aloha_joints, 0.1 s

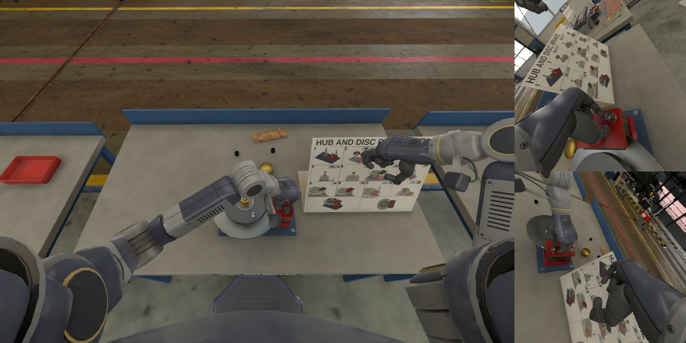R joints 82 47 -55 113 77 -101 -33, 381 -310 312, 0 0 -100, 70 71 0, 16, tips 17 25 107, 17 69 108, 6 43 74, -10 40 66, -21 39 60. L joints 21 30 -77 97 35 -66 -8, 367 -91 143, 0 0 -100, -35 94 0, 10, tips 15 -29 125, 15 -64 126, 6 -44 74, -10 -40 66, -21 -39 59. Torso joints 729. Base. Head 0 57. Camera 102 -2 756, 54 0 -84, 0 -100 0
[0.367, 0.524, -1.346, 1.698, 0.613, -1.151, -0.147, 0.10, 0.015, -0.029, 0.125, 0.015, -0.064, 0.126, 0.006, -0.044, 0.074, -0.010, -0.040, 0.066, -0.021, -0.039, 0.059, 1.440, 0.816, -0.958, 1.972, 1.343, -1.762, -0.571, 0.17, 0.017, 0.025, 0.107, 0.017, 0.069, 0.108, 0.006, 0.043, 0.074, -0.010, 0.040, 0.066, -0.021, 0.039, 0.060, 0.729, 0.000, 0.000, 0.000, 0.002, 0.999]

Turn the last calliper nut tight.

[0.415, 0.511, -1.385, 1.731, 0.604, -1.159, -0.146, 0.09, 0.014, -0.030, 0.124, 0.015, -0.064, 0.126, 0.006, -0.044, 0.075, -0.011, -0.040, 0.065, -0.021, -0.039, 0.059, 1.440, 0.816, -0.958, 1.973, 1.343, -1.763, -0.570, 0.17, 0.017, 0.024, 0.107, 0.017, 0.069, 0.108, 0.006, 0.044, 0.073, -0.010, 0.040, 0.066, -0.022, 0.039, 0.059, 0.729, 0.000, 0.000, 0.000, 0.001, 0.999]
